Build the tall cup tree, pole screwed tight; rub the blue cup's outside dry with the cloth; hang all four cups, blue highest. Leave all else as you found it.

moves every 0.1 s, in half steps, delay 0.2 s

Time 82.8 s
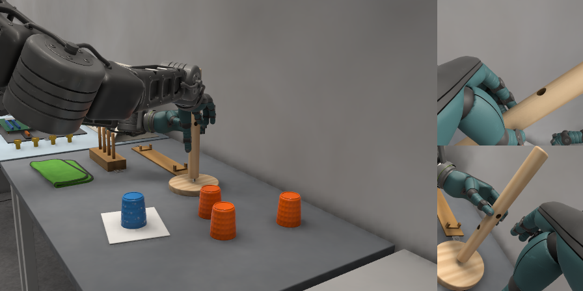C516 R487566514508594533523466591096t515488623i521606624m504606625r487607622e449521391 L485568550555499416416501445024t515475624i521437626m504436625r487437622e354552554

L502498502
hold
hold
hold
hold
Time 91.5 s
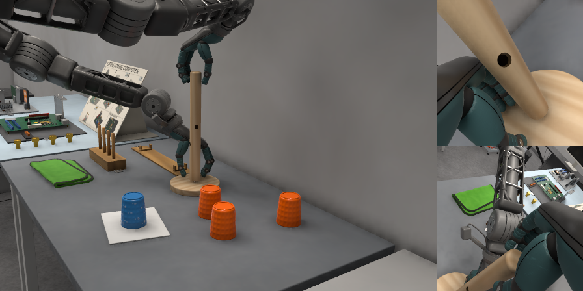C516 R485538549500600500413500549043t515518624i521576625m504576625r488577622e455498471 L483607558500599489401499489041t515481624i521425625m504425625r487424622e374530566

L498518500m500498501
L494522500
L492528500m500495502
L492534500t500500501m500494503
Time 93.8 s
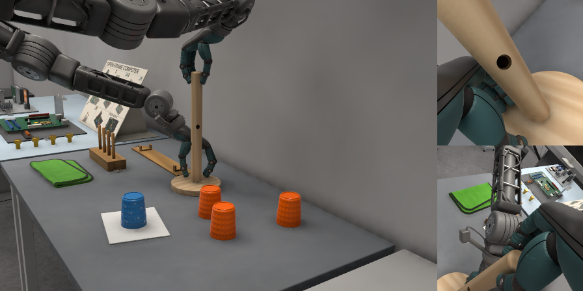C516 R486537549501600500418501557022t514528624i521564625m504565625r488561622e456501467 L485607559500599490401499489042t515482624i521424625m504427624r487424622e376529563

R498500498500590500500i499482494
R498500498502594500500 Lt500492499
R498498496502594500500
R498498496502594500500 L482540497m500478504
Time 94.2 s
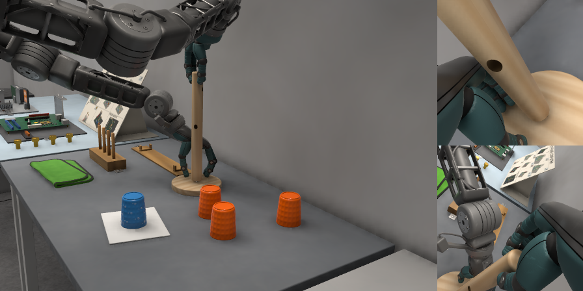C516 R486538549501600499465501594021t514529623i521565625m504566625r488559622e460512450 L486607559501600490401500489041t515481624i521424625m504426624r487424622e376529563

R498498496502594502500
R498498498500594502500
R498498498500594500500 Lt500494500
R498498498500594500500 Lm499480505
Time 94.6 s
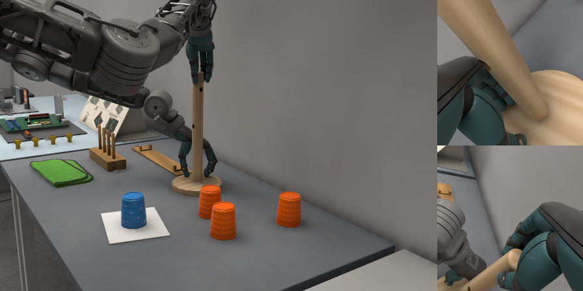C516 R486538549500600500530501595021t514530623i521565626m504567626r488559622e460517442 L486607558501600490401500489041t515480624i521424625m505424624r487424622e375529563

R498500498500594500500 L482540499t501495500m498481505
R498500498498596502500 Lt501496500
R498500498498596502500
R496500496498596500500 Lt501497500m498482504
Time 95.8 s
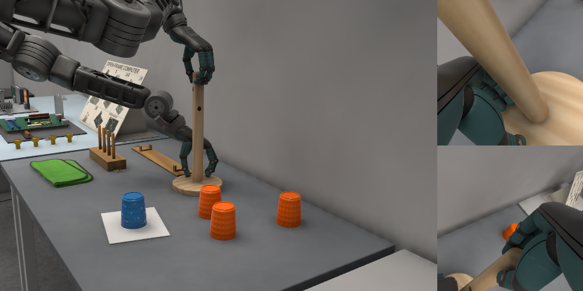C516 R487538550501600501576500435021t516531623i521566626m504567625r488559622e451497477 L487607558502599490401501489043t514481625i521424625m504423625r487424622e375529563

R492500496500558502500 Lt503498500m498488504
R492500496 L474544499m498491504
R492500496 Lt501496500i500502500m500497501
Lt500490498i500505499m501504499
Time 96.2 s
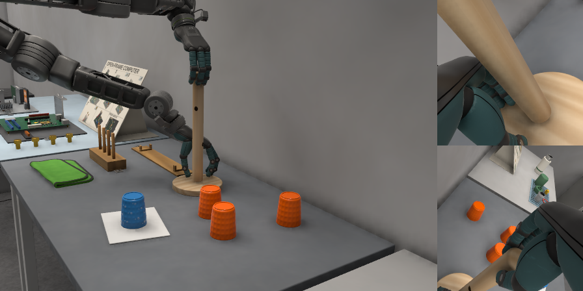C516 R487538550500600501543500410021t517530623i521566626m504566625r488559622e442488488 L487607559504599491401503490047t515482625i521424625m503416626r487424622e375529563

R494504496500500500500 Lt501484497i500508499m501507499
Lt501481496i500508498m500510499
Li500505499
Lm500510500
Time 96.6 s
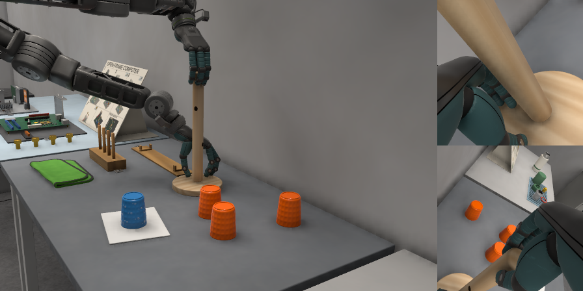C516 R487538550501600501543500410021t517530623i521566626m504566625r488559622e442488488 L487607559503599490401502489034t516473623i521432624m504415624r487424622e376529563

Rt502526490i499481493 Lt500498500i500501500m500510501
R494502498500498502500t501513496i499491497m500495498 L472538497t498518504i500490502m500508503
R492500498500496502500t500499500i500501500m500501500e506484498 L472542497i500487502m500509503
Rt500498500i500503500m500502500r500503500e506480494 L472546497t498521504i500486502m500510504
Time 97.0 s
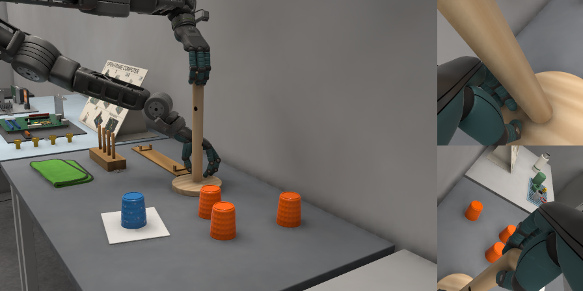C516 R487538549500600500543500410022t516530624i521566626m504566625r488559622e442488488 L487608559504599490401503489023t517464621i521434624m504418623r487424622e376530563

Rt500496500i500504500m500504500r500505500 Lt498521503i500491501m500509503
Rt500489500i500510500m500510500r500514500 L466550497t498522502i500499500m500508503
Rt499489500m501511499 Lt498522502i500504500
Rt499493501i500505500m500505500r500511500 Lt498521502
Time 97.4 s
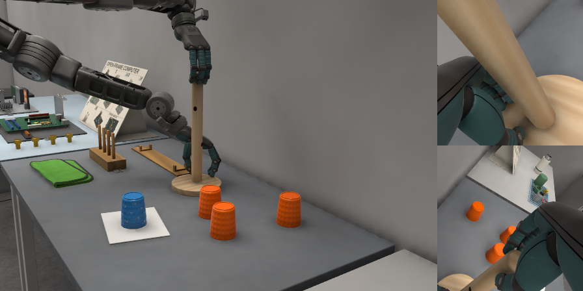C516 R487537550500600501545500410033t516524624i521572626m504572626r488566622e443486487 L488607559504599490401503489037t516475623i521420626m504424625r487424622e376529562

Rt499505501i500494500m500495500r500496500 Lt498519501m500505502
R488506494t499514500i500487499m500488500r500487500 Lt498518501
R486506490t500514500i500486500m500488500 Lm500504502
Rt500506500i500494500m500488500r500494499
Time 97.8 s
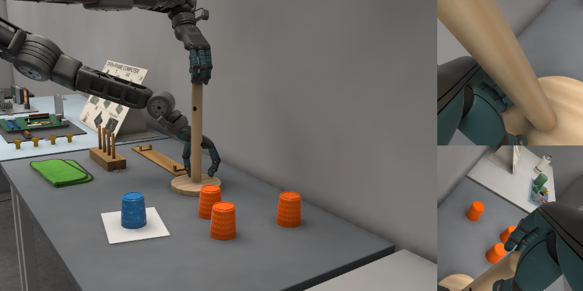C516 R487537550500600501545501410033t515523625i521570626m504572625r487568622e443486487 L489607559503599490401502489044t515484624i521424626m504426625r487424622e377529562

R490506492500502500500t500500499i500499500m500499500r500498500 Lt499511500
R490506494500504502500t501511497i499495498m500499499r500499500 Lt499508500m500503501
Rt502522493i499489496m500496497 Lt500505500m500502501
Rt502526492i499488496m500494498 Lt500503500
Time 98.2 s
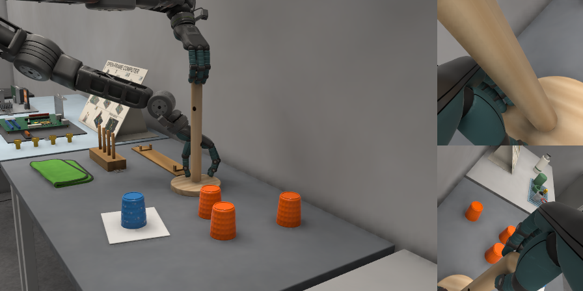C516 R487537549500600501544501410024t515526625i521564626m504566626r488561622e445486486 L488607559503599490401502489050t514490625i521424626m504426626r487424622e377529562

Rt502527490i499486495m501494497 Lt500501501
Rt503530489i499485495m501493497 L462554497t500500501m500502502
Rt503531488i499484494 Lt500498501
Rt502526490i499486495m500494497 Lt500497500m500502502
Rt501511497i500494498m500497499 Lt499496500
R492504496498496500500t500499500i500501500m500501500r500501500 Lt499495500
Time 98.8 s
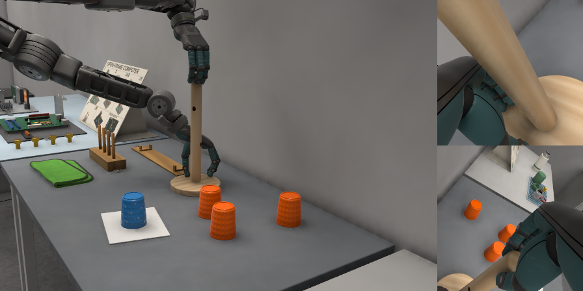C516 R487537549500600501543501410022t515528624i521564625m504566625r488561622e444486486 L488607559502600490401501489049t515489625i521424626m504425625r487424622e377529562

R492504496498494500500t500497500i500503500m500503500r500503500 L464552497t499494500m499502502
R492504496500490500500t500496500i500505500m500505500r500505500 Lt499492500m499501502
R492504496500470500500t500490500i500511500m500510500r500514500e531484467 L466552497t500491500
R492504498500440500500m500507500r500511500 Lt500491499
R492504498500416500500t500494500i500506500r500509500 Lt500490499
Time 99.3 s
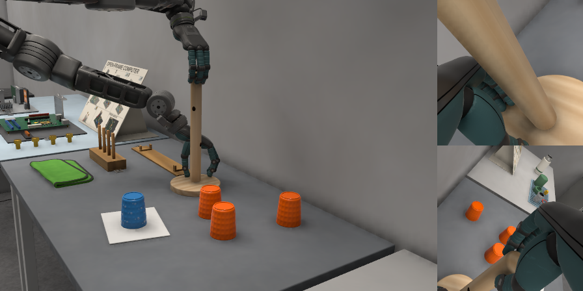C516 R486537549500600501548501412030t515524624i521568625m504570625r488565622e447485483 L487607559502600490401501489048t515487625i521424626m504424625r487424622e377529562

R490504498500402502500t500499500 Lt500489499
R490502498500394502500 L468550497t500488499m500503502
R490502498498392500500e545478407 Lt500487499
R490504496500392500500e539480405 Lt501486499e496510488
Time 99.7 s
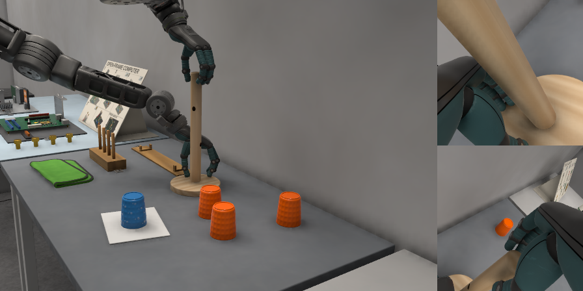C516 R486537549500600501589500455044t515517624i521576625m504576625r488576622e459481467 L487607559502600490401501489048t515487625i521424626m504423625r487424622e376529563

R490502496500392500500e533488405 Lt501485498
R492502494500394500500e527500407 L470548497m500505502
R492504496500394500500e519506417 Lt501487498
R492504496500398502500e512510430 Lm500505502e498510486
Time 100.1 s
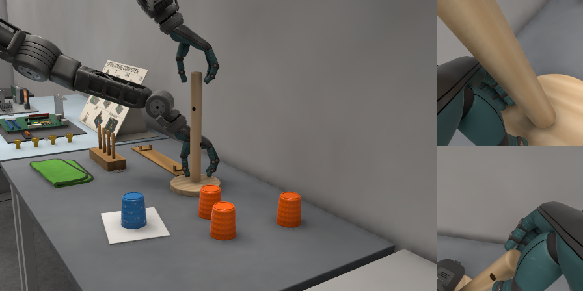C516 R485537549500600500595500530044t515517624i521576625m504576625r488576622e466478448 L487607559502600490401501489043t515482624i521424626m504423625r487424622e376529563

R494504496500406502500e508506448 Lt500497500
R494502496500412502500 L470548497t500500501
R496506498500418500500 Lt500503501
R496504496500420500500 Lt500505501
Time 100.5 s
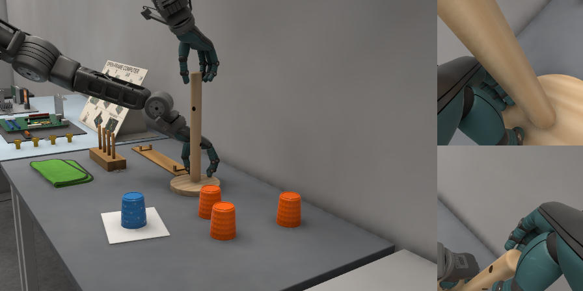C516 R485537548500600499554501584044t515517624i521576625m504576625r488576622e468479437 L487607559504599491401503489033t515472623i521424626m504424624r487424622e376530563

R496506496500420500500 Lt499506502
R494506496500420500500 Lt499508502
R492506498498418500500e491558538 Lt499509502m499503503
R492506496498410500500e486564568 Lt499511501
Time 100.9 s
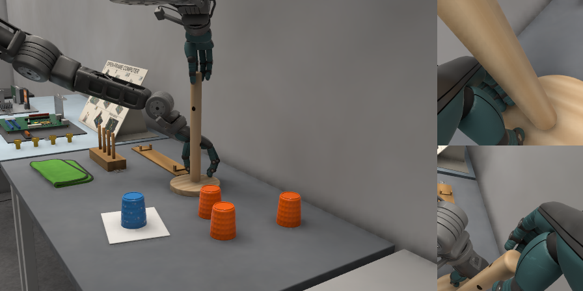C516 R485537548500600500500500600044t515517624i521576625m504576625r488576622e468486437 L488607559504599490401503489034t516473623i521424626m504426625r487424622e376529563

R490510496498402500500 L466550497t499512501m499502503
R490508496498404500500 Lt499513501m500501503
R490506496498416500500 Lt499513502m500499504
R492504496500448500500 Lt500514502
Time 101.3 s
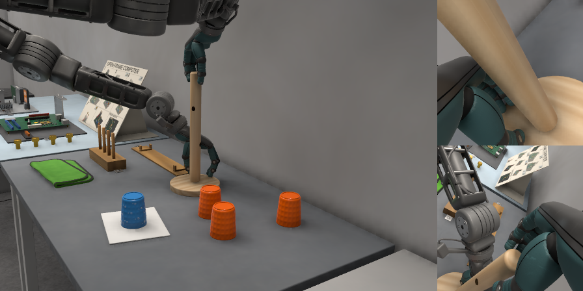C516 R485537548500600500440500580044t515517624i521576625m504576625r488576622e464495453 L488607559504599490401503490035t515476623i521424626m503428625r487424622e376529562

L464552497t499515502m500497504
R494506494498498500500 Lt499515501m500496503
Lt499515501m500495503
L462554497t499514501m500494503
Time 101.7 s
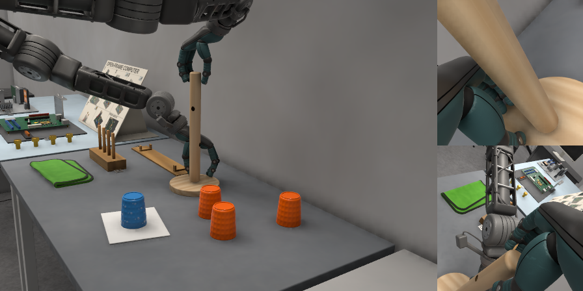C516 R485537548500600501418500558044t515517624i521576625m504576625r488576622e461493461 L488607559503599490401502489037t515479624i521424626m504429625r487424622e377529562

Lm500493503
L464552497t498512501m500493503
Lm500492504
hold
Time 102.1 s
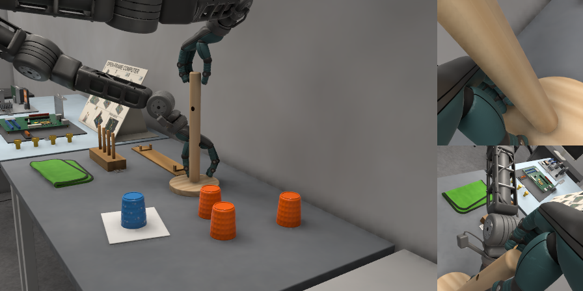C516 R485537548500600500419500558044t515517624i521576625m504576625r488576622e461493461 L488607559502599490401501489043t516483624i521424626m504427625r487424622e377529562

R490506496 Lt497508500m500492503
R488508494 L466550497t497506500
R488510494 Lt497504500m500491503
Lt497503501
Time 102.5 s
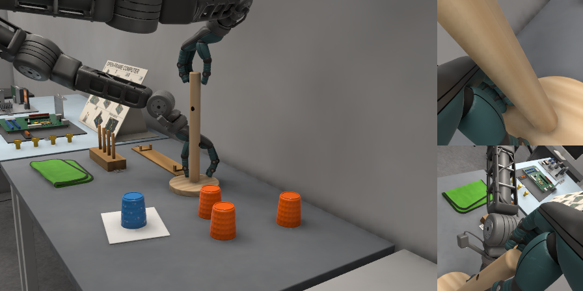C516 R485537548500600500419501558044t515517624i521576625m504576625r488576622e461494461 L487607559502599490401501489047t516487625i521424626m504427625r487424622e377529562

R492504496 Lt497502501m500492504
Lm500492504
Lt498501500m500492504
Rt500509500i500492500m500492500r500491500 Lt498500500
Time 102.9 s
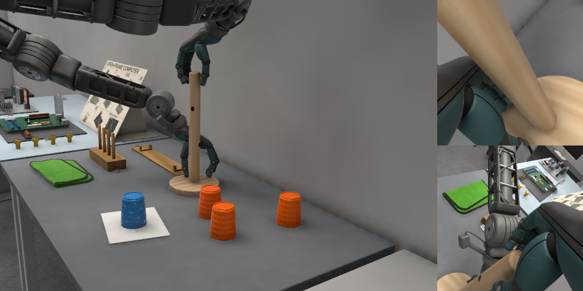C516 R484538547500600500419501558044t515517624i521576625m504576625r488576622e461494460 L487607559501599490401500489046t515486625i521424626m504425625r487424622e377529562

R496504498t500513500i500488500m500489500r500488500
R498504500t499512500i500488500m500489500r500487500 Lt498499500m500491504
R498504500t500501500i500499500m501500500r500495500 Lt498498500
R496504498500502500500t500508497i500497498m501499499 Lt498497500
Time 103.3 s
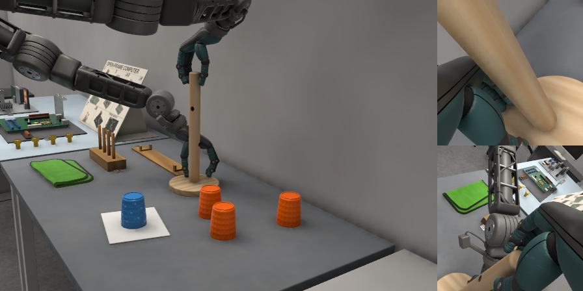C516 R484538548500600500419500558026t516527625i521567625m504568625r487567622e461494461 L487607559502599490401500489046t515486625i521424626m504425625r487424622e376529562

Rt501518494i499492497m500496498 L472548499
R496504498500512500500t502525491i499486496m500493498 Lt498496499
R494502498500538500500t502524491 Lt498495499
R496502498500564500500t502525491i499485496m501491498r500498500 L472548497
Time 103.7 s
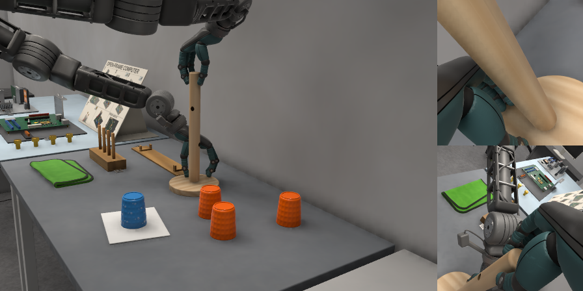C516 R485538548501600500419501559023t515530624i521566625m504568625r487564622e461494460 L487607559502599490401501489046t515485625i521424626m504425625r487424622e376529562

R496502496500582500500m500491497 Lt498494500
R496502498502592500500t503526490i499483495m500490497 Lt498493500
R496500498502596502500t503527489 Lt498493500
R498500498502596502500 Lt498492500
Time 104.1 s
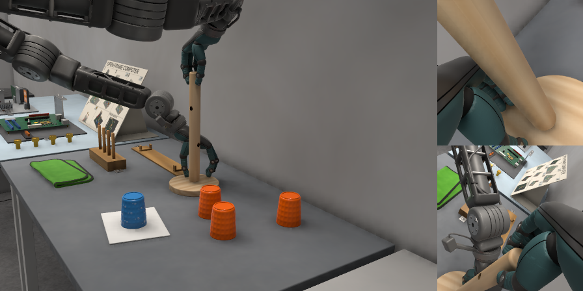C516 R484538548501600499454502589022t515530624i521566625m504568625r487562622e466496443 L487607559502600490401501489046t515485624i521424626m504424625r487424622e376529563

R498500498502594502500 Lt498492499
R496500496502594500500 L474546499
R496500496500596500500 Lt498492499m500494504
R498500498500596502500 Lt498492499
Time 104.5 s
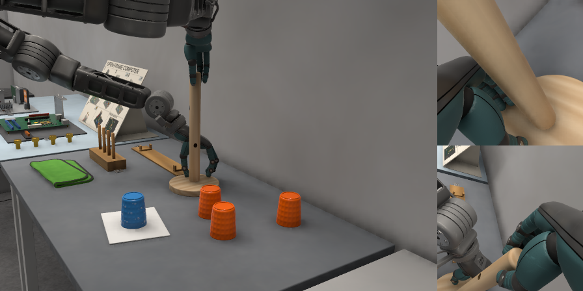C516 R484539548500600500519500598021t516531623i521566625m503568625r487562622e467493435 L487607559502599490401501489045t515484624i521424626m504423625r487424622e376529563

R498500498500596502500
R498500496500596502500 Lt499495500m499494504
R498502496500598502500
R498502496498598502500 Lt500498501m499495505
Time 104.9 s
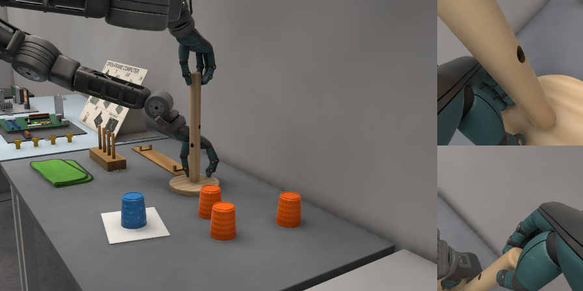C516 R484539548499600500576500565021t516531623i521567626m503568626r487562622e467493441 L487607559503599490401502489040t514479624i521424626m505423625r487424622e376529563

R496502496498598502500
R496502494498596502500 Lt501499500m499495504
R494502494498596502500 L472546497t501499500
R494502494498598502500 Lt501500500
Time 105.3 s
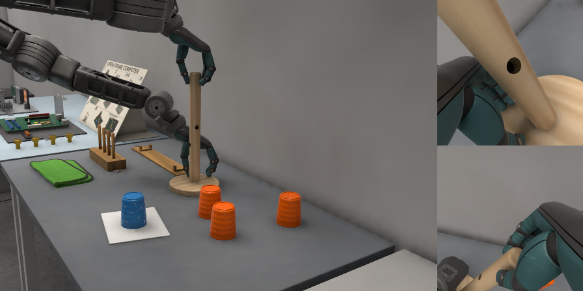C516 R484539549500600502600500503021t517531623i521567626m503568626r487562622e462494457 L487607559503599490401502489040t514479624i521424626m505424626r487424622e376529563

R494504496498598502500 Lm498495504
R492504496498596504500 Lt502501501
R490504494498590504500
R490504494498582502500 Lt503501500
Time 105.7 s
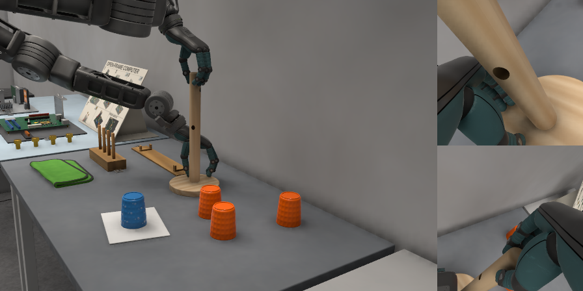C516 R485539549501600502580501440021t517531623i521567626m503567625r487562622e453495475 L487607558503599490401502489040t513479624i521424626m504424626r487424622e376529563

R490502494498554502500 Lt503501500
R490502496500524502500 Lt503501500
Lm498493503
Lt504502500
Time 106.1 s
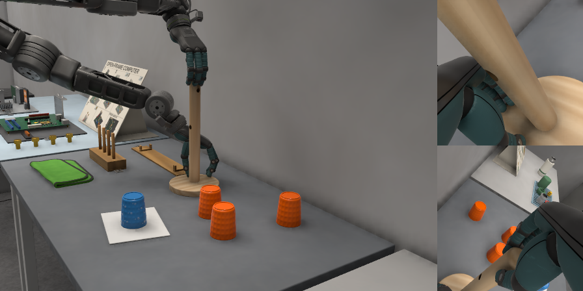C516 R485538549502600501545500410021t518531624i521566626m503567625r487562622e445487485 L487607558503599490401502490041t514480624i521424626m504425626r487424622e376529563

R494504496500500500500 L470548499
hold
L472546499t505502501m499493504
Lt505503502
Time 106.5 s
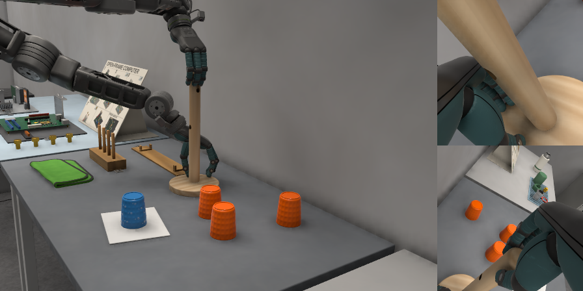C516 R485538549503600501544500410021t517531624i521566626m503567625r487562622e445487485 L487607558503599490401502490041t514480623i521424626m504425625r487424622e376529563

R494504496500500500500
hold
Lt505504501m498492504
hold
hold
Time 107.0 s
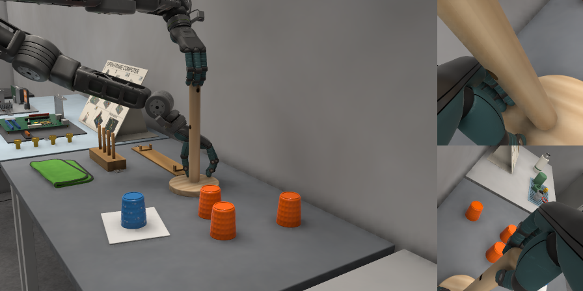C516 R485538549503600501544500410021t517531624i521566626m503567625r487562622e446487485 L487607558502599490401501490041t514480624i521424626m504425625r487424622e376529563

R492502496500498504500t500516495i500490497m501495498 Lt505505501
R490502496500496506500t500501500i500499500m500499500e504488498
R490504496500494506500t500498500i500502500m500502500r500502500e506482496 Lm498491504
R490504498500488502500t500497500i499504500m500504500r500505500e510488488 Lt506505501
R490504498498462502500t499491500i499509500m500509500r500511500
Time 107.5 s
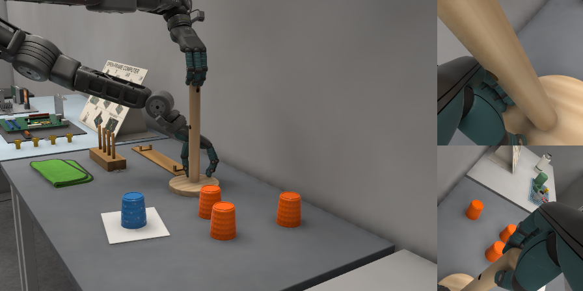C516 R485538549501600501546501411024t518528624i521568626m503568626r487562622e446485484 L487607558502599490401501490041t514481625i521424626m504426625r487424622e376529563

R490502498500436502500t498489500i500510499r500511500 Lt506506500
R492502496500412500500r500510500 Lm498490504
R492504496500400500500t498496500i501501500m501501500e557478410
R492504496500394500500e551474406 Lm499489504
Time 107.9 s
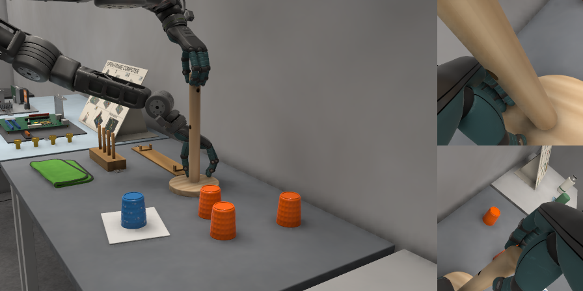C516 R484538549500600501577501436044t516518624i521578625m503576626r487575622e454483474 L487607558503599490401502490042t516482624i521424626m504426625r487424622e376530563

R492502496500394500500e543474409
R490504494498394500500
R490502494498394502500 Lt503504501
R494502496500394502500 Lt502503501m499488504
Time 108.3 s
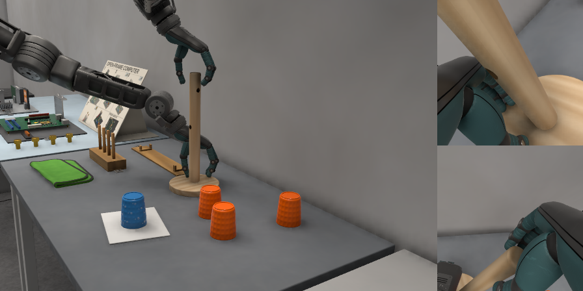C516 R484538548500600501600500505044t515517624i521577626m504576626r487577622e463479456 L487607559503599490401502490043t517483624i521424626m504426625r487424622e376530563

R496502496500394500500e519506419
R494504496500400500500 Le501506484
R494504496500406502500e506498450 Lt501503501
R496506496500412502500 Lm499488504
